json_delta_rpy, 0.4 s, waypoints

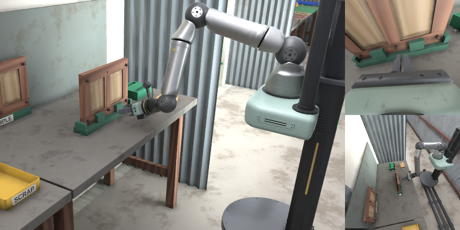R 639 229 53, 93 -2 -38, -8 -99 -14, 6. Base. Camera -183 1503 690, 39 -83 -39, -89 -44 6

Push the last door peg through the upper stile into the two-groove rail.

{"arm": {"position": {"x": -12.4, "y": -74.3, "z": 7.7}, "rotation": {"roll": 30.6, "pitch": 11.9, "yaw": -13.4}, "grip": 0.14}}
